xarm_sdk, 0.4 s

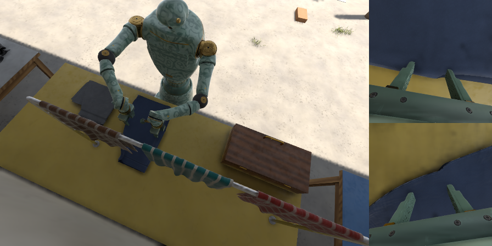R 614 -71 51, 0 0 -100, -100 -3 0, 67. L 611 136 43, 0 0 -100, -100 -3 0, 64. Base. Camera 926 379 1073, -39 -10 -92, -39 92 6
right.set_servo_cartesian([613.9, -70.7, 50.6, 180.0, 0.1, -88.2])
right.set_gripper_position(515)
left.set_servo_cartesian([611.0, 136.1, 43.2, 179.7, 0.2, -88.2])
left.set_gripper_position(496)
base.move(0.0, 0.0, 0.0)

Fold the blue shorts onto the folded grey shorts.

right.set_servo_cartesian([612.5, -70.6, 44.1, 180.0, 0.0, -89.0])
left.set_servo_cartesian([612.4, 136.1, 39.8, 179.7, 0.4, -89.1])
base.move(-0.1, 0.1, 0.0)
